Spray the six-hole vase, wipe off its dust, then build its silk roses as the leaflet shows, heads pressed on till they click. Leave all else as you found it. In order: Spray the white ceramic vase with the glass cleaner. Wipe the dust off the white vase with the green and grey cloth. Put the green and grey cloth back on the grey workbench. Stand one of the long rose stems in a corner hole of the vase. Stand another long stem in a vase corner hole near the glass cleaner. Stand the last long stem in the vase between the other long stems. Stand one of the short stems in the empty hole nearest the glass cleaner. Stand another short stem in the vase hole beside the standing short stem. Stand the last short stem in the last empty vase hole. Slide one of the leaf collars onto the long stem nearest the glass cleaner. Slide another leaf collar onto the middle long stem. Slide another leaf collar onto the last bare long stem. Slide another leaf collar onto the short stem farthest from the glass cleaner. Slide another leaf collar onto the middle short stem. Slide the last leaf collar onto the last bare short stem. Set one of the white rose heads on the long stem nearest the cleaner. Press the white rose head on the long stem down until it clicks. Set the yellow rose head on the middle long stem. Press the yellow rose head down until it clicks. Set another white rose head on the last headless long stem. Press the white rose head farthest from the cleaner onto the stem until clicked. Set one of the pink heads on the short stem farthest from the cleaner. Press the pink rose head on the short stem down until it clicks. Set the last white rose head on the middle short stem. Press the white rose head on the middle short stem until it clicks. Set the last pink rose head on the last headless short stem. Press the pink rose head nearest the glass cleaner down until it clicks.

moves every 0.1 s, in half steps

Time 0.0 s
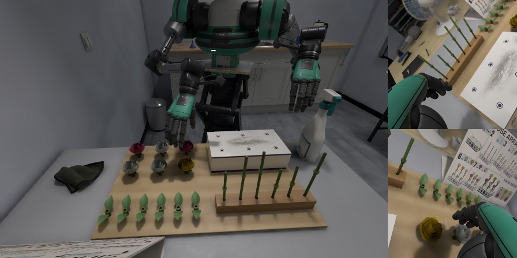C533 R497589379500600501461501408096t515488623i521606624m504606625r487607622l472604602e461551473 L590569396500600501539499592096t515512623i521394624m504394625r487393622l472396602e642562477

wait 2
Li501500500r500511501l500502501
Li502500500m501500500r500542494l502524507
Lm502500500r502564467l506554496
Li502500500r503552448l507562468
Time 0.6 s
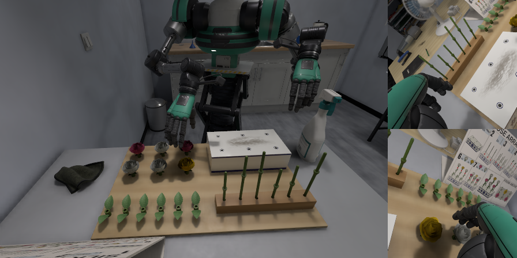C533 R497589379500600501461501408096t515488623i521606624m504606625r487607622l472604602e461551473 L590569396500600501539499592096t515512623i523395624m505394625r488436614l474422609e642562477

Lr502523454l504539454
Lr501504475l502512462
hold
Li500502501r500500497
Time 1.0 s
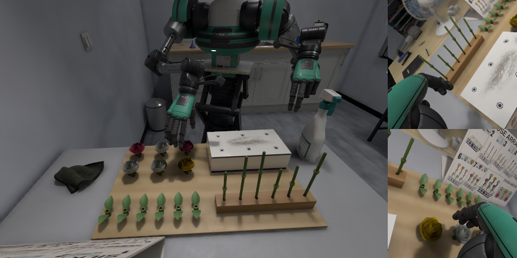C533 R497589379500600501461501408096t515488623i521606624m504606625r487607622l472604602e461551473 L590569396500600501539499592096t515512623i524395624m506394625r490460568l479461562e642562477

L502486499500500503500t500495501i500508501m500505500l500500498
L503466497501500507500
L506440498503500513500t500496501m500505500
L512416498505500519500t500495501i500501500m500505500
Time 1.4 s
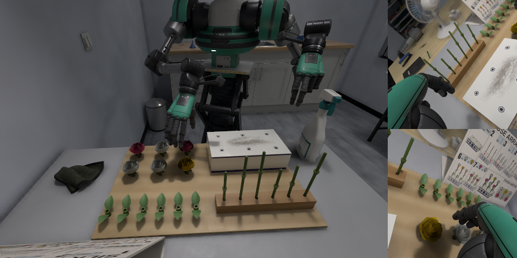C533 R497589379500600501461501408096t515488623i521606624m504606625r487607622l472604602e461551473 L590564396496600501539500592093t515508624i524403626m506398625r490460566l478461560e641563474

L527412496506498523500t500493501i500502500m500502500r500500499
L546428490507498531500t500481502i499508501m500507500r500500497l501500498e494498471
L562450488508500535500t500498500i500501500m500502500r500500499l501500500e505496496
L574468486508500535500t500489501i500505501m500508500r500500499l501500498e505498506
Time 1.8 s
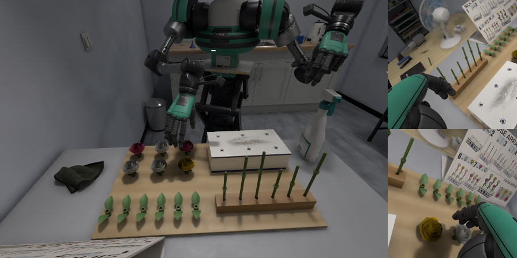C533 R497589378500600501461501408096t515488623i521606624m504606625r487607622l472604602e461551473 L596547395477597505538504593076t515496626i523407626m506404625r490460565l479461559e641562467

L578480485507498533500t500509498i500495499m500499500r500500502l500500501e508496509
L577486483507498533500t500507499r500500501e513492510
L576492482507498533500e510492502
L574498480507500533500
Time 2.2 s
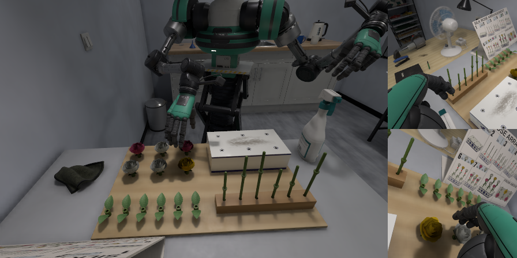C533 R497589379500600501461501408096t515488623i521606624m504606625r487607622l472604602e461551473 L614542391450586510535509593084t515503625i523403625m506404625r490460566l479461560e643561469

L570504478507500533500
L566510477507498533500e504494486
L564516474508498535500e517484496
L561522473509498534500e516482492
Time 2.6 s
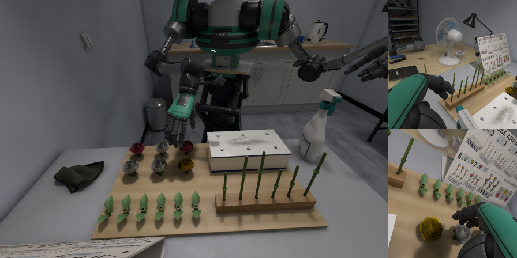C533 R497590378500600501461501408096t515488623i521606624m504606625r487607622l472604602e461551473 L628544386429569514531513594086t515504625i523403625m506404625r490460566l479461560e644559467

L560528472508498532500e508486481
L558532470507498533500
L553538470507498533500
L547544472507498533500
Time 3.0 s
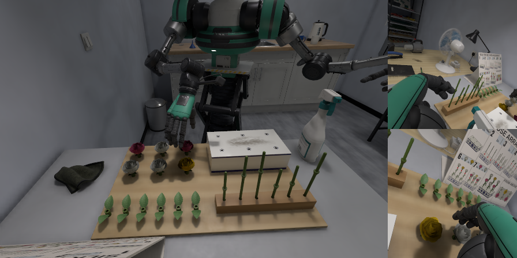C533 R497589378500600501461501408096t515488623i521606624m504606625r487607622l472604602e461551473 L640550380414549516526515595086t515504625i523403625m506404625r490460566l479461560e645556461

L523560481506500529500
L492576491504498520500
L472574500503498510500
L467554507
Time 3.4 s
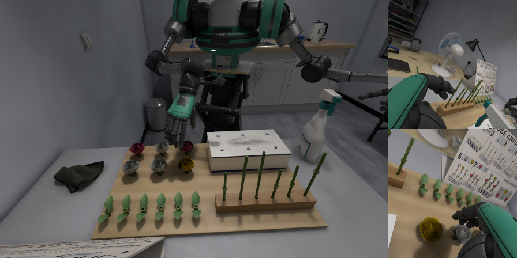C533 R497590378500600501461501408096t515488623i521606624m504606625r487607622l472604602e461551473 L640564378407533517523516596086t515504625i523403625m506404625r490460566l479461560e641559458

L475530508
L490512503
hold
hold
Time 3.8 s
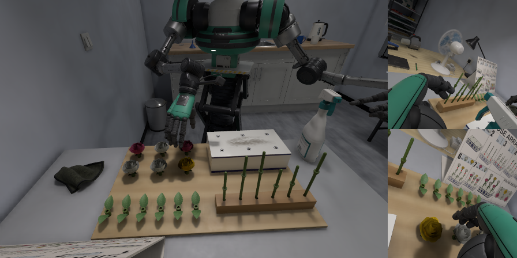C533 R497589378500600501461501408096t515488623i521606624m504606625r487607622l472604602e461551473 L637568378407533516523516596086t515504625i523403625m506404625r490460566l479461560e639561460

L498500501
L486504509500498500500
L471508516500496500500
L455512521501494502500
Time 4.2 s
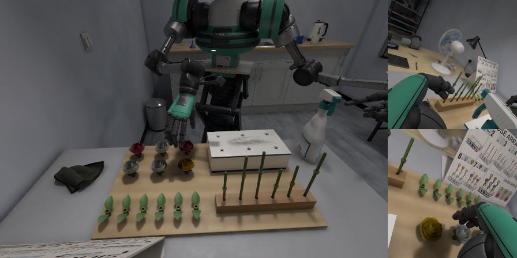C533 R497589378500600501461501408096t515488623i521606624m504606625r487607622l472604602e461551473 L633569380407534515521516596086t515504625i523403625m506404625r490460566l479461560e637564463

L442514524501492502500
L440512521
L444508517500498500500
L450504512
